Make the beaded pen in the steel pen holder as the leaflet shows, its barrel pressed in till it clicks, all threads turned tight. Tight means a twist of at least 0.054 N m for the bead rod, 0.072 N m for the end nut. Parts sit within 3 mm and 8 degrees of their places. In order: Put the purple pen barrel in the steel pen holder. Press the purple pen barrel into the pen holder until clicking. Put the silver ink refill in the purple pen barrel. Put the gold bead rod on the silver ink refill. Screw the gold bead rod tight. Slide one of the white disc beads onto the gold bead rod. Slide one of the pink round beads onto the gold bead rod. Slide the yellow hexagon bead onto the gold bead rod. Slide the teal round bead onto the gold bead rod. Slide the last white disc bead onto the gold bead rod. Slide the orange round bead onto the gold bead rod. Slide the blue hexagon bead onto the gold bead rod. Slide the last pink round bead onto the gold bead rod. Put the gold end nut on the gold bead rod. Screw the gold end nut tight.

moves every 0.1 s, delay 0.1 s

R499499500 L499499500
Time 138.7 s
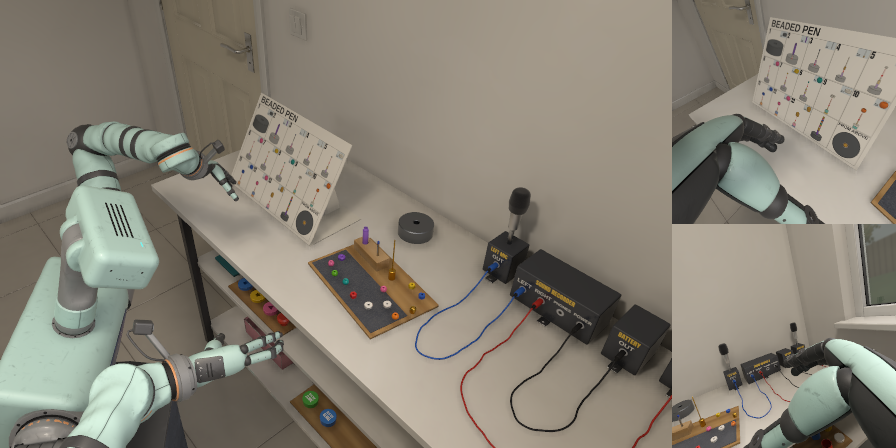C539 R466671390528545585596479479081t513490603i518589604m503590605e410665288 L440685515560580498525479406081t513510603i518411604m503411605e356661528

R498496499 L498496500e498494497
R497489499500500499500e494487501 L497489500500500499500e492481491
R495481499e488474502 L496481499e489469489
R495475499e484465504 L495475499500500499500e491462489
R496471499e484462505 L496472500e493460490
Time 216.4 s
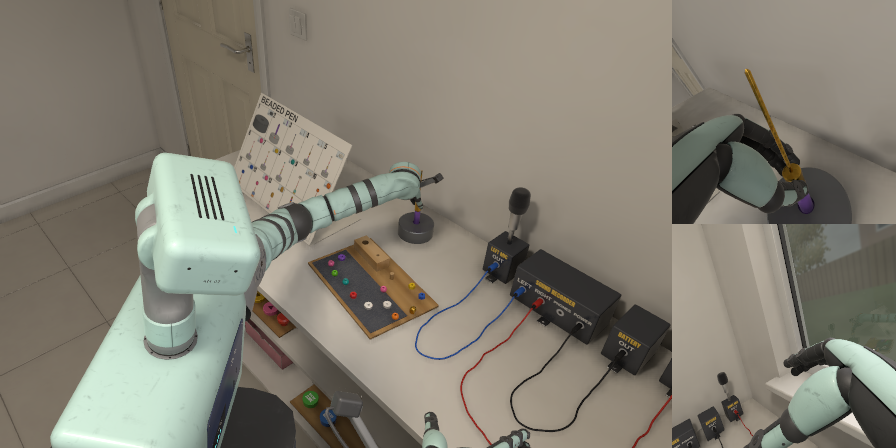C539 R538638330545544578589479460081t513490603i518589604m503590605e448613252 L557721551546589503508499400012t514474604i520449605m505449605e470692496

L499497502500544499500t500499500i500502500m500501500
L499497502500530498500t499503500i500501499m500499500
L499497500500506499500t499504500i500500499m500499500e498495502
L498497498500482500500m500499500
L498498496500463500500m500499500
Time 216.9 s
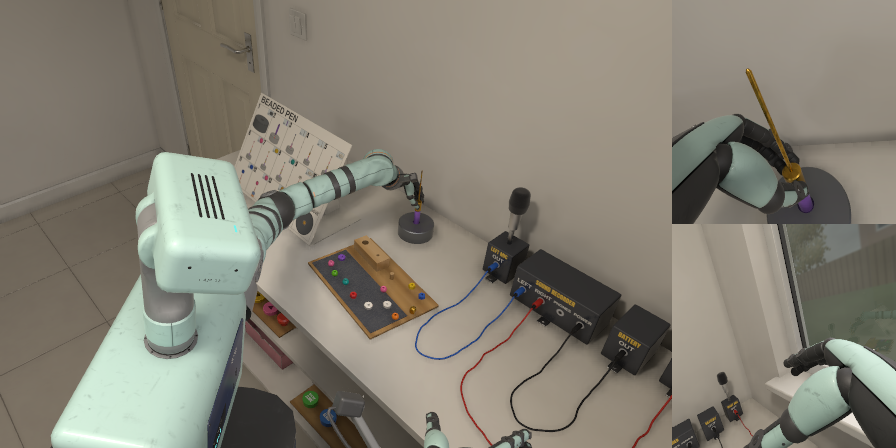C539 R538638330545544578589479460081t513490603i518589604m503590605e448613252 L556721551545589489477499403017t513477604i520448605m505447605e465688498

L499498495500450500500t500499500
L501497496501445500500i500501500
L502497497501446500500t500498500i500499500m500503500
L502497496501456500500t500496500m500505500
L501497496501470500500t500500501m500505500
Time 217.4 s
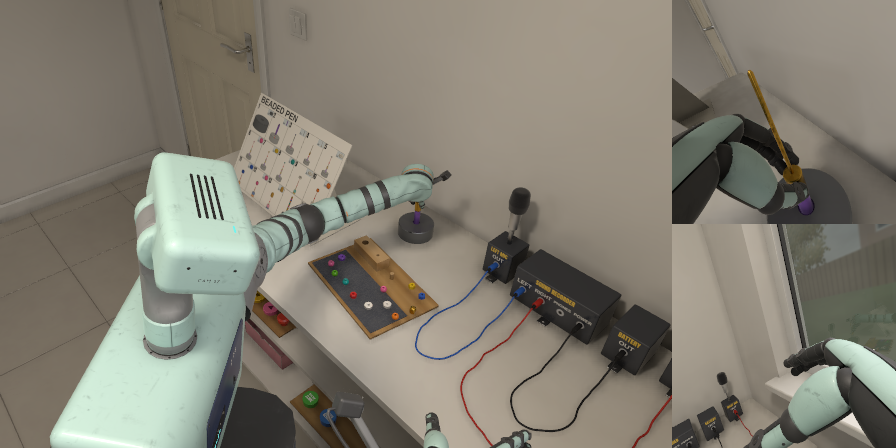C539 R539638330545544578589479460081t513490603i518589604m503590605e448613252 L557721551537588529563499423016t513476604i520447605m505449605e488693489

L499498498500494501500t500499500m500501499
L497498500500517501500t500495499i499502500m500503498
L496498502500537500500t501491497i499504499m500504497
L496499502499550500500t501490497i499504499m499505498
L497499502499555500500t500490497
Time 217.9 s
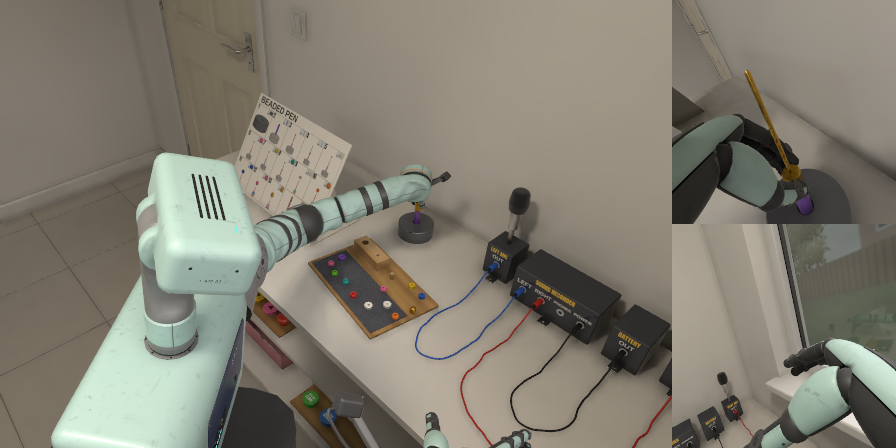C539 R538638330545544578589479460081t513490603i518589604m503590605e448613252 L557721551544589513529500404012t515474604i519449604m505450605e475692495

L498498502500554500500t499493498m500504499
L499497502500545499500t499498500i500501500m501502500
L499496502500530498500t499502501i500501500m501500500
L499497500500506499500t499503500i500499499m500499499
L499498498500482500500i500499500
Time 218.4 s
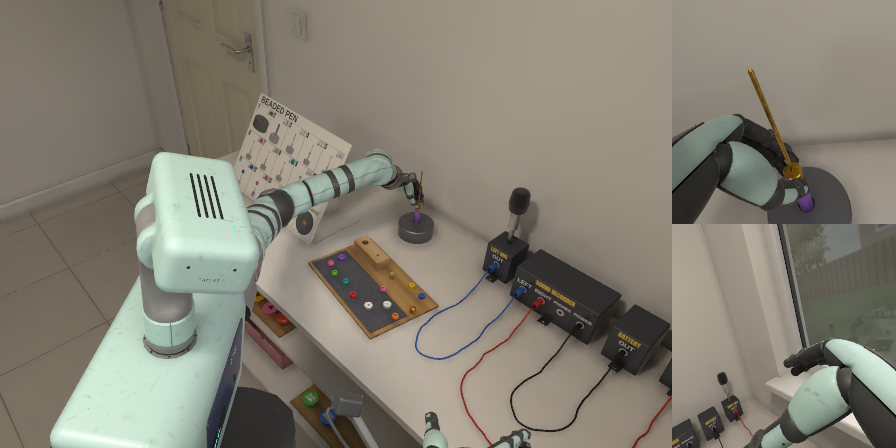C539 R538638330545544578589479460081t513490603i518589604m503590605e448613252 L556721552544589484467500406015t514476605i520448605m506449605e465687499

L499498496500463500500
L499498495500450500500t500499500
L500497496501444499500
L501497497501446500500t499498500i500501500m500501501
L502497497501456500500t499500500i500504500m500503501
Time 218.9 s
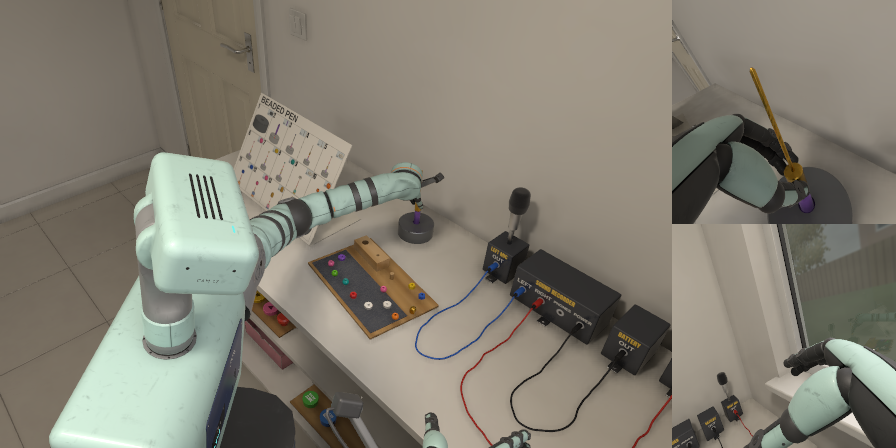C539 R538638330545544578589479460081t513490603i518589604m503590605e448613252 L556721551541588523551499414017t513477604i520447605m506448605e482692492

L501497496501470501500t499500500m500504501
L499498498500494501500i500504500m499500500e510496497
L497498500500518500500i500504500m500499499
L496498502500537500500t500496499i500501499m500504498
L497499502499549500500t501491498i499502499m500506498
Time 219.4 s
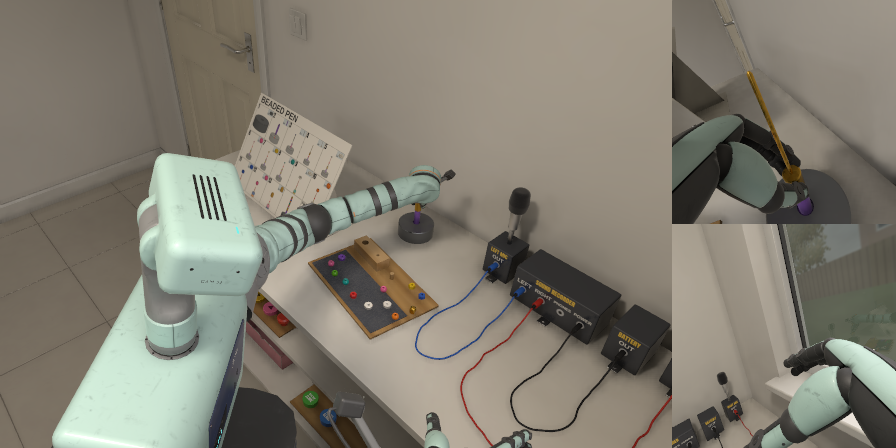C539 R538638330545544578589479461081t513490603i518589604m503590605e448613252 L556721552541588523548500412014t513477604i520451605m506449605e480691493

L498499502499555501500t501488497i499503498m499507498
L499498502500555500500t500492498i499503499m500504499
L499497502500545499500t499499500i500502500m500501500
L499497502500530499500t499503500i500501500m500500499
L499497500500505499500t499503500i500500499m500499499
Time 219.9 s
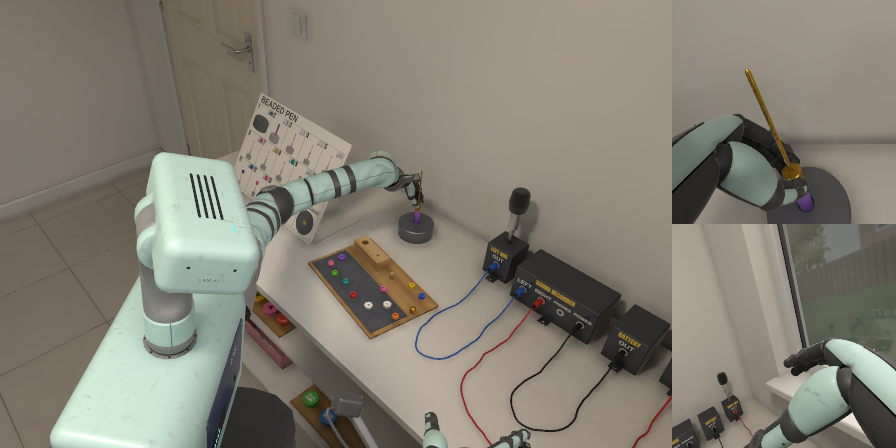C539 R538638330545544578589479460081t513490603i518589604m503590605e448613252 L557721552543589484465499406014t514476604i520449606m505449605e465685499

L498497497500482499500t499503500i500499500m500498500
L498498495500463500500i500499500
L499498496500450500500t499500500
L500498497501445500500t500499500
L501497497501446500500t499496500m500503500
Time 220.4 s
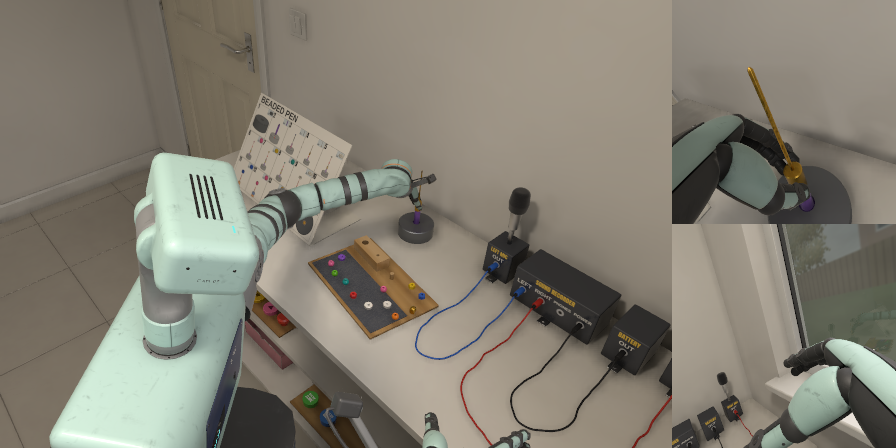C539 R538638330545544578589479460081t513490603i518589604m503590605e448613252 L556721551544588515533499406018t513478604i520448605m505447605e475688496

L502497496501456500500t500495500m500505500
L501497496501470501500t500499500m500505500
L499497498500494501500t501498500i500501500m500501500
L497498500500518500500t501494498i499503499m500502498
L496499502500537500500t501490497i499504499m499505497
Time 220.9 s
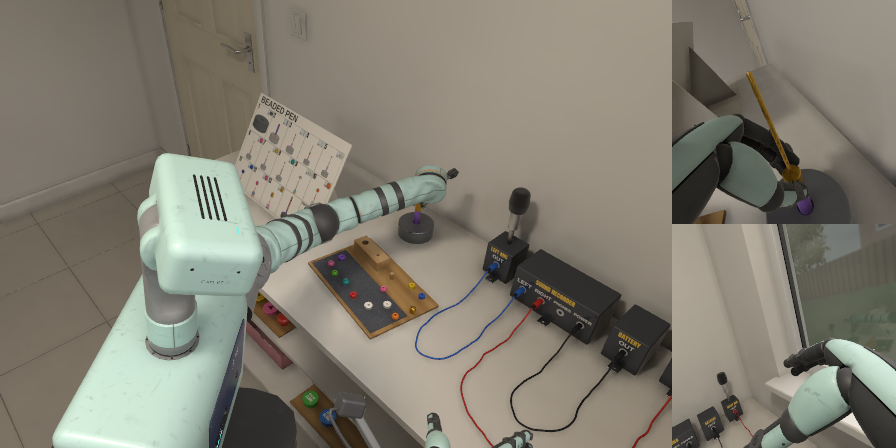C539 R539638330545544578589479460081t513490603i518589604m503590605e448613252 L556721551537588529561500421014t513476605i520449605m506449606e485690491

L497499502499549500500t501489497i499504499e444484525
L498499502499555500500t500490497
L498498502499555500500i500504499
L499497503500545499500t498491497m500505498
L499497502501532499500t498492498i499506498
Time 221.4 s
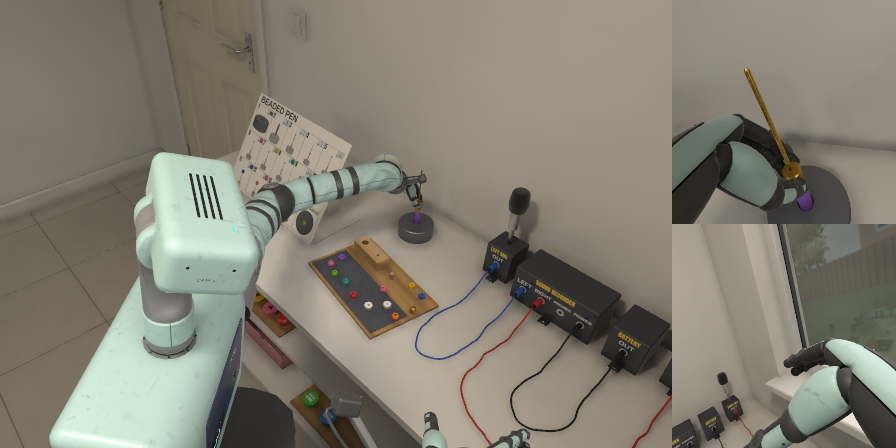C539 R538638330545544578589479460081t513490603i518589604m503590605e448613252 L557721551545589487474499403011t514473604i520449605m505449605e464683500

L499497501501517499500
hold
Lt499493498i499504498m500504498
Lt499495499i499503499m500503499
Lt499496499i500502499m500502499
Lt500498500i500501500m500501500
Lt500500499i500499500m500499500
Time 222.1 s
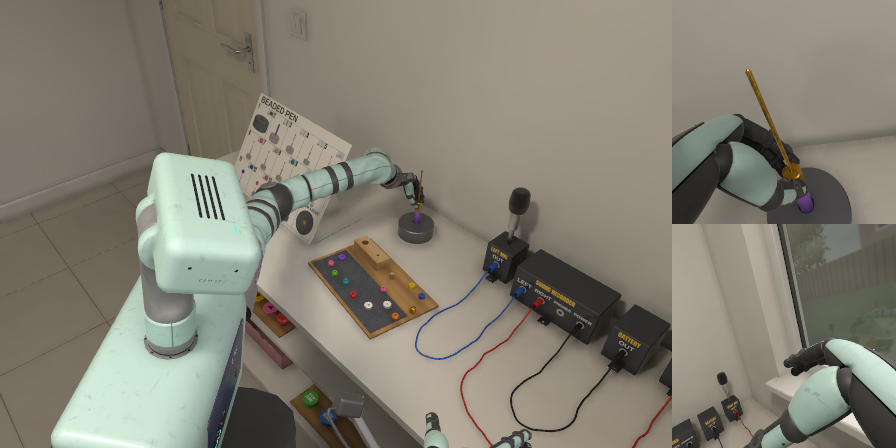C539 R538638330545544578589479460081t513490603i518589604m503590605e448613252 L556721552543588481460500408014t513475604i520448605m505449605e464683500

Lt500501500m500499500
Lt500502500i500498500m500498500
hold
L499497499500499500500
L499498498500489500500t499500500i500498500m500498500
L498498497500476500500m500498500
L498498496499462500500
L499499496499450500500i500499500
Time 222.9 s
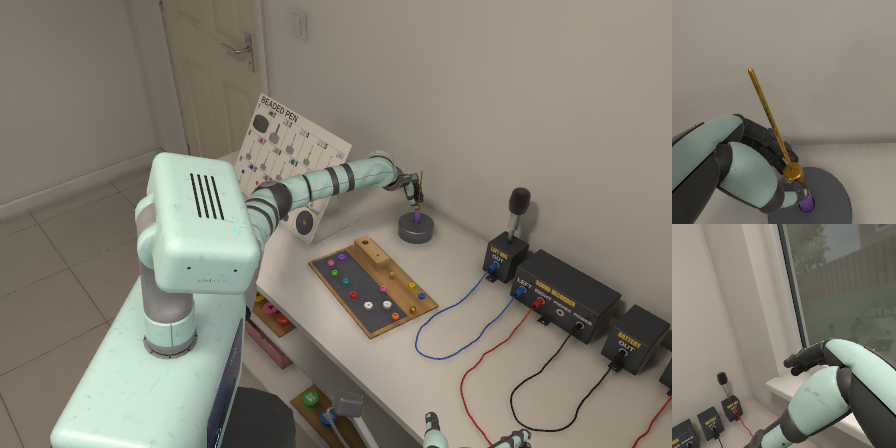C539 R538638330545544578589479460081t513490603i518589604m503590605e448613252 L556721551546589492484499401018t513477604i520446605m505446605e465683500

L501498496501445500500
L502497496501446500500t500497500i500502500m500503500
L502496496501456500500t501500500i500505500m500505500
L501497496501470501500t501499500m500505500
L499498498500494501500i500505500m500505500
